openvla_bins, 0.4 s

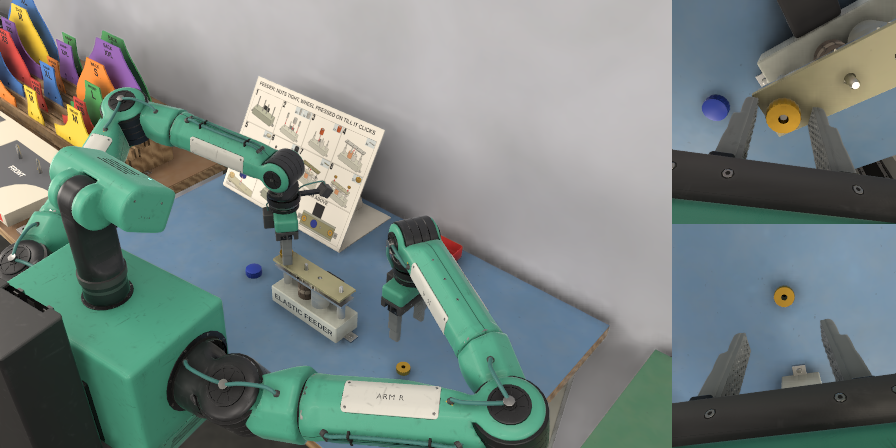R 136 192 1321, 0 80 60, -68 44 -59, 63. L -109 60 1506, -1 81 59, 15 59 -80, 46. Base. Camera 1924, 0 -81 -59

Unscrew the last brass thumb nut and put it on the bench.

129 129 127 128 128 128 146 144 111 151 128 162 153 106 128 128 128
